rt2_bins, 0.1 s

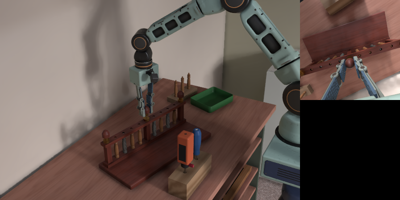R 587 41 174, 0 0 -100, 28 96 0, 26. Base. Camera -139 1143 938, 47 -74 -48, -85 -52 -4

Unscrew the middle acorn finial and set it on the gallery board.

0 123 134 125 128 128 94 223 128 128 128
